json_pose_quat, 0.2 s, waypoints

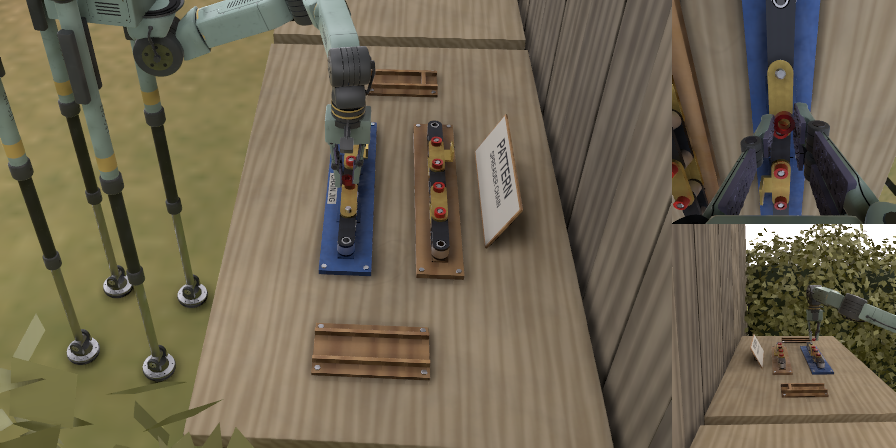R 711 -284 107, -1 1 -100, -99 -15 1, 20. Base. Camera 952 -1498 1125, -16 71 -68, 98 21 -1
{"arm": {"position": [0.711, -0.284, 0.107], "rotation": [0.000, 0.759, -0.651, -0.006], "gripper": 0.020}, "base": [0.000, 0.000, 0.000]}

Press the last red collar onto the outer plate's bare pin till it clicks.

{"arm": {"position": [0.721, -0.322, 0.099], "rotation": [-0.001, 0.759, -0.651, 0.000], "gripper": 0.010}}
